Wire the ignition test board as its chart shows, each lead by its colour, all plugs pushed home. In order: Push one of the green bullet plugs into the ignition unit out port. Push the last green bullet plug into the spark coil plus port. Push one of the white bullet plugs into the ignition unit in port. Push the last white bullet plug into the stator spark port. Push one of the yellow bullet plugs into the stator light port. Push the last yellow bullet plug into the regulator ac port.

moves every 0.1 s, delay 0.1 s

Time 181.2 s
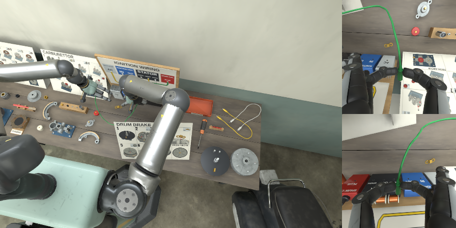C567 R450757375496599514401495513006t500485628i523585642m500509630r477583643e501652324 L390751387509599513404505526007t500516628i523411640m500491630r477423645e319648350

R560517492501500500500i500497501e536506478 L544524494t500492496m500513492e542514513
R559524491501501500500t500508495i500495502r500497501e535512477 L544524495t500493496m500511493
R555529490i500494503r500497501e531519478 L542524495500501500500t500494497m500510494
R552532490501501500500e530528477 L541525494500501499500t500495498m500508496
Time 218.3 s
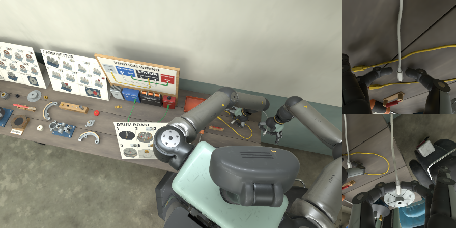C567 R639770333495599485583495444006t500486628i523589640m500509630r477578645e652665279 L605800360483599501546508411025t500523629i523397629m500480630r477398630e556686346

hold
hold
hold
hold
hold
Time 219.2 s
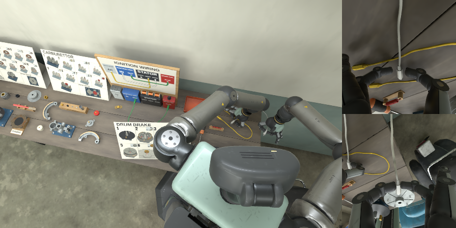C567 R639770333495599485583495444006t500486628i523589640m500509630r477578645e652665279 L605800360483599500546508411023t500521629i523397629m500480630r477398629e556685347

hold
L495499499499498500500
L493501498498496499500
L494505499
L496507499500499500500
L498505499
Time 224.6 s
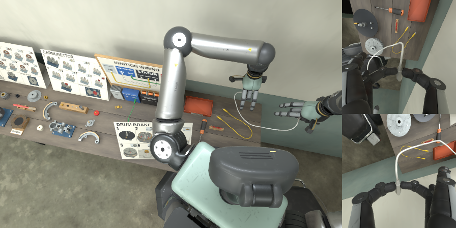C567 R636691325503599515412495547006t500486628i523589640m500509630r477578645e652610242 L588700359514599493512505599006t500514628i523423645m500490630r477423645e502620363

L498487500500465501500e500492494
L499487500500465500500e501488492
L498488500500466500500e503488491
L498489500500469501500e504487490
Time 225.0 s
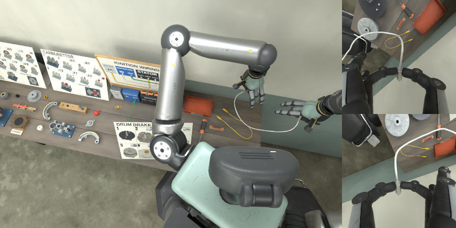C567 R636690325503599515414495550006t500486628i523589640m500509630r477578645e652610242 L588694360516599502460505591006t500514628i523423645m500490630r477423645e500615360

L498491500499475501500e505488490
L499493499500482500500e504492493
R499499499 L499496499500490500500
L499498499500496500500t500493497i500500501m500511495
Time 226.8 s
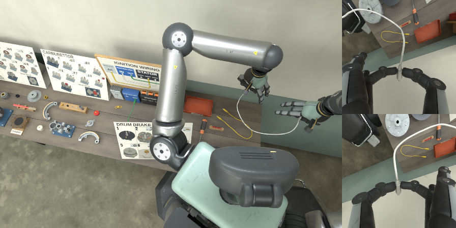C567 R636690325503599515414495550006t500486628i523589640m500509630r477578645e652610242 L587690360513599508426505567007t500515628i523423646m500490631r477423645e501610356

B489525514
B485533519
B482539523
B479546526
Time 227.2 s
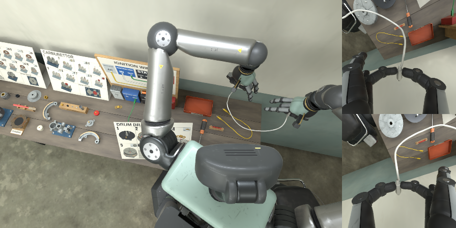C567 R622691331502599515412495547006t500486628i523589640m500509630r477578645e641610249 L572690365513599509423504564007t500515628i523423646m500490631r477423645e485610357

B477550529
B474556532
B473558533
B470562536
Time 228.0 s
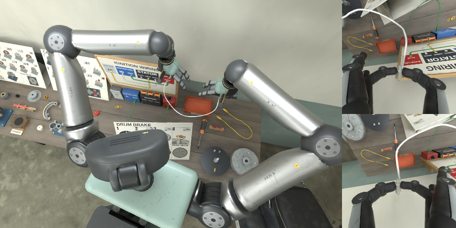C567 R548690354500599516404495528006t500486628i523589640m500509630r477578645e584610277 L492690377511599511412505547007t500515628i523423646m500490631r477423645e410610352

B472557534
B475552530
B478548527
B481542524
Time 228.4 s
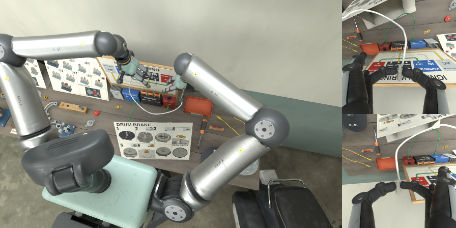C567 R508690360498599515402495519006t500486628i523589640m500509630r477578645e552610287 L451690377510599512408505538007t500515628i523423646m500490631r477423645e372610344

B483537522
B487530517
B490522513
B494513508
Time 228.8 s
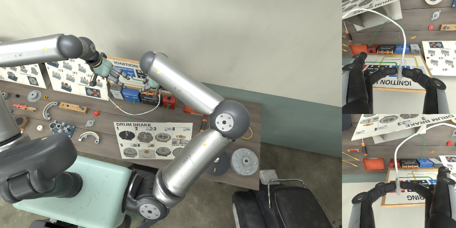C567 R483690362497599515401495512006t500486628i523589640m500509630r477578645e531610292 L424690375510599513405505532007t500515628i523423646m500490631r477423645e348610337

hold
hold
hold
hold
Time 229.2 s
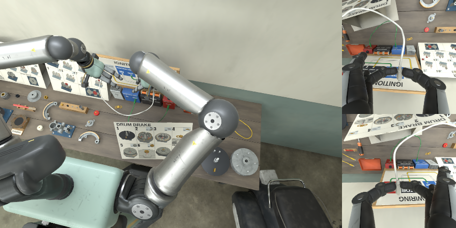C567 R478690362497599515401495511006t500486628i523589640m500509630r477578645e527610293 L419690374509599513405505531007t500515628i523423646m500490631r477423645e343610335

hold
hold
hold
hold
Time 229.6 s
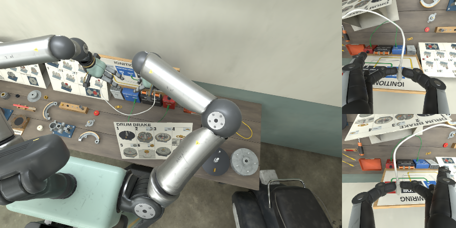C567 R478690362497599515401495511006t500486628i523589640m500509630r477578645e527610293 L420690375509599513405505531007t500515628i523423646m500490631r477423645e343610335

hold
hold
hold
hold
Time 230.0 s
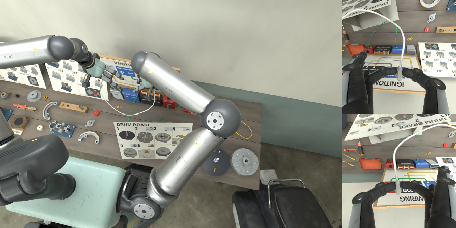C567 R478690362497599515401495511006t500486628i523589640m500509630r477578645e527610293 L420690375509599513405505531007t500515628i523423646m500490631r477423645e343610335

R500510505 L499509504
R501522513 L500521511
R503536519 L502537518500499499500
R504545521 L502549522
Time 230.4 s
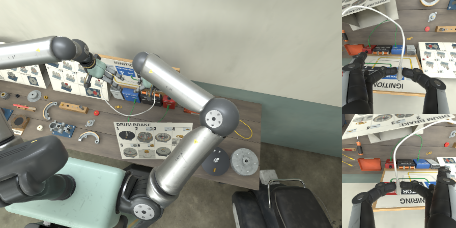C567 R479695364497599515401495511006t500486628i523589640m500509630r477578645e527612296 L420694376509599513405505531007t500515628i523423646m500490631r477423645e344612338

R502550518e498524522 L501555518500499498500t500495497m500508495e504528520
R501550511500501501500e498523520 L501555511501499497500t500494497m500510495e501528517
R499551504 L499557503501498496500t500493496i500499499m500511493e498532517
R499551501501501500500 L499558499501498495500t500492495m500513492e497536517
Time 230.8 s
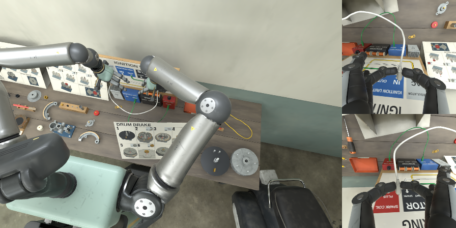C567 R480716373497599514401495511006t500486628i523589640m500509630r477578645e526622305 L421718385512599512405507529007t500515628i523423646m500490631r477423645e346624346

R499551500501501500500 L499557499501499495500t500491495m500514491e496536515
R499552499500501501500 L499558499501499495500t500490494m500516490e497536513
R499553499499502501500 L500559499501498496500
R499552499 L500558498501498496500
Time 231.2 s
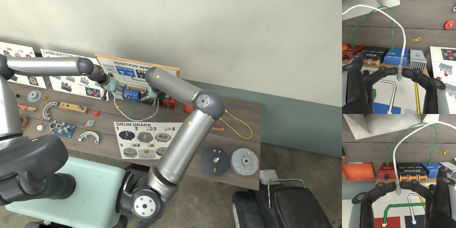C567 R480740373496599514401494513006t500486628i523589640m500509630r477578645e526634312 L421743385518597513405514527006t500514628i523422645m500490631r477423645e344638352

R499550498 L499558498501499496500m500515491e497546509
R498546498500501500500 L499556498501499497500e499548507
R498537498e499533508 L499553498e503543506
R499524499e502527504 L499546499501500499500e504538503
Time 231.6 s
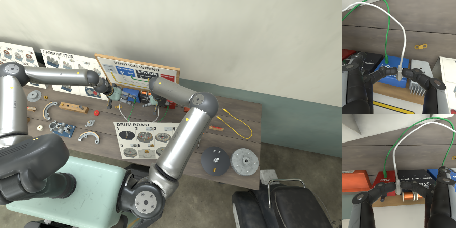C567 R479762373496599513401494515006t500486628i523589640m500509630r477578645e524648319 L422769384523596514405519525006t500514628i523422645m500490631r477423645e344657356

R501512498e501514502 L499535499e502533501
L500522499e500523499
R499499498 L499510499t500492496i500501501m500513493e503512500
L499503498t500495498m500509496
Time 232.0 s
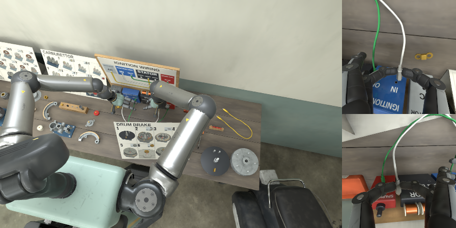C567 R479769373496599513401494515006t500486628i523589640m500509630r477578645e525655320 L422785385524596514405520525006t500514628i523422645m500490631r477423645e344671357

Lt500496498m500507497
hold
Lm500508496
hold
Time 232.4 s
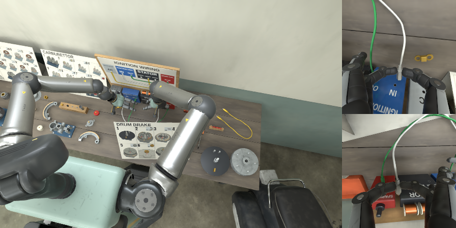C567 R479769373496599513401494515006t500486628i523589640m500509630r477578645e525655320 L421786384524596515405520525007t500514628i523423646m500490631r477423645e344672357

hold
L503498502t500495497m500509495
L507497505
L508497506
L507498505
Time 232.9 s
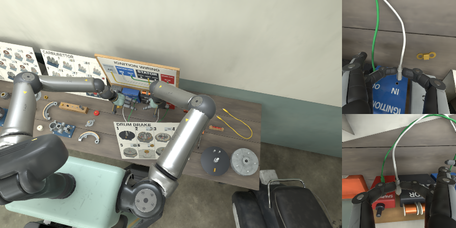C567 R479769373496599513401494515006t500486628i523589640m500509630r477578645e525655320 L423785386524596515405520525007t500514628i523423646m500490631r477423645e346672357

L504498503
hold
hold
R500499499
hold
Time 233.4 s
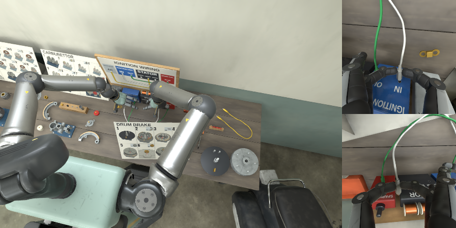C567 R479769373496599513401494515006t500486628i523589640m500509630r477578645e525655320 L425785387524596515405520525007t500514628i523423646m500490631r477423645e348672357

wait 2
L500500501
L500500503
L500501503
L500501502
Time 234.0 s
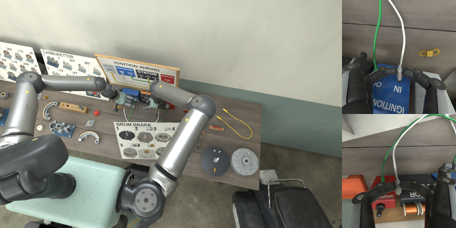C567 R479769373496599513401494515006t500486628i523589640m500509630r477578645e525655320 L425785388524596515405520525007t500514628i523423646m500490631r477423645e348672357

L500501502
L500500502
L501499502
L501498503
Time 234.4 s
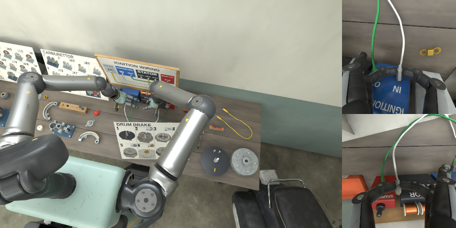C567 R479769373496599513401494515006t500486628i523589640m500509630r477578645e525655320 L425786389524596514405520525007t500514628i523423646m500490631r477423645e349673357

L500497503t500493496m500511493
L500497503t500492496i500499499m500513492
Lt500491495m500515491
Lt500490494m500516489
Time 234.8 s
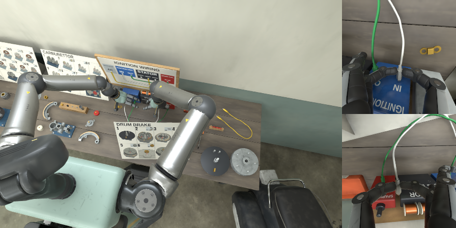C567 R479769373496599513401494515006t500486628i523589640m500509630r477578645e525655320 L425786390524596514405520525007t500514628i523423646m500490631r477423645e349672357

Lt500489494m500518488
Lt500489493m500519487
L501498502m500519488
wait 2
L502497502501503499500
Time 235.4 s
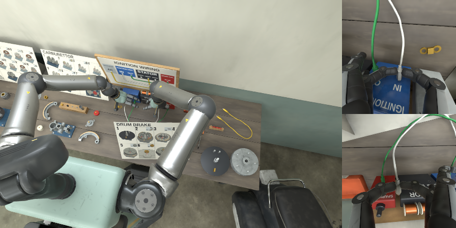C567 R479769373496599513401494515006t500486628i523589640m500509630r477578645e524655320 L425786390524596514405519525006t500514628i523422645m500490630r477423645e349672357

L503496503501505499500
L503496504500504500500
L504497506500503500500
L504497507
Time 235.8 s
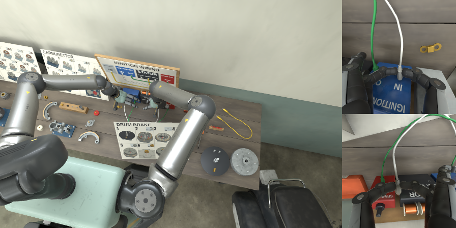C567 R479769373496599513401494515006t500486628i523589640m500509630r477578645e524655320 L425785391524596513407520530006t500514628i523422645m500491630r477423645e349672357

L504497509
L504497508
L504497508
hold
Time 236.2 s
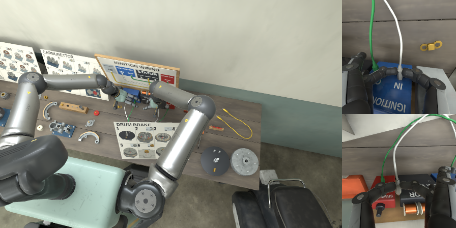C567 R479769373496599513401494515006t500486628i523589640m500509630r477578645e524655320 L426785392525596512407520531006t500514628i523422645m500491630r477422645e350672358

hold
L504497505
L503497502
L503497500
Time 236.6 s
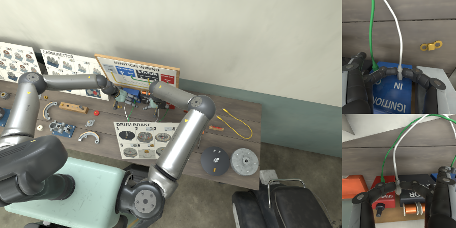C567 R479769373496599513401494515006t500486628i523589640m500509630r477578645e524655320 L426785392525596512407520532006t500514628i523422645m500491630r477422645e350672358

L502497498
hold
L503497498
hold
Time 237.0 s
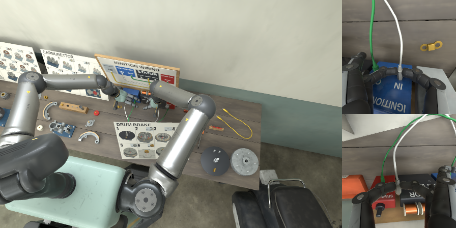C567 R479769374496599513401494515006t500486628i523589640m500509630r477578645e525655320 L426785391525596513407520531006t500514628i523422645m500491630r477423645e350672358

hold
L503497499t500494497m500509495
Lt500499500m500501500
L503497500t500501500m500499500
L502498501
Lt500500499m500499499
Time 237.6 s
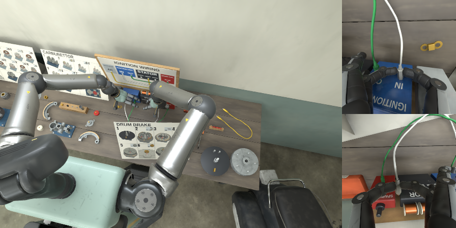C567 R479769373496599513401494515006t500486628i523589640m500509630r477578645e525655320 L426785391525596513407520531009t500516629i523422645m500490631r477423645e350672358

L502498502t500501499
Lt500505500i500498499m500495500r500497499e505499501
L502498501t500508500i500488494m500492500r500489495
Li500483491r500478487
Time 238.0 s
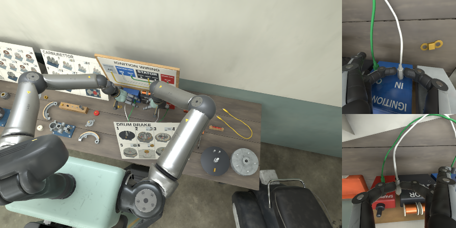C567 R479769373496599513401494515006t500486628i523589640m500509630r477578645e525655320 L426785392525596513407520532015t500519628i523421644m500487631r477423645e350672358

Lt500502500i500484490
Lt500499500i500489492m500498500r500484488
Li500493494r500486488
Lt500498501i500492493r500486487
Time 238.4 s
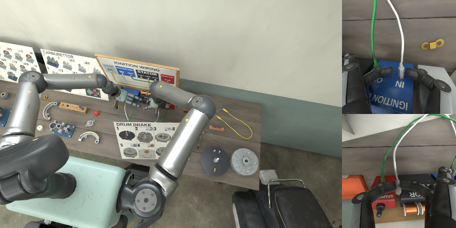C567 R479769373496599513401494515006t500486628i523589640m500509630r477578645e525655320 L426785392525596513407520531024t500523628i523404635m500481631r477401632e351672358

Lr500493493
Li500496496r500501501
L500499499i500496497r500505505
Lr500505505
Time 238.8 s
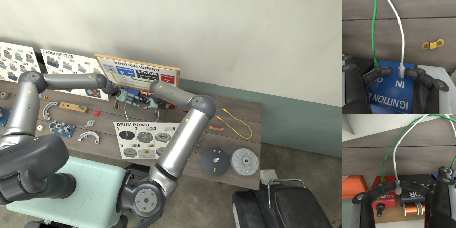C567 R479769373496599513401494515006t500486628i523589640m500509630r477578645e525655320 L426785392525596513407520531023t500521629i523400632m500481631r477393625e351672358

hold
L499495497i500499499
L498488496
L497479495
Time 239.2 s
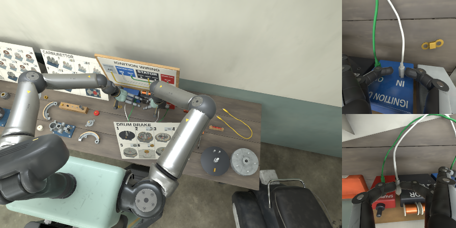C567 R479769373496599513401494515006t500486628i523589640m500509630r477578645e525655320 L426783392525596513407520531023t500521629i523397629m500481631r477397629e350671358

L496471493
L493461490500498500500e487475497
L490448487500494501500e484466495
R498502499 L487439484499488503500e487464494
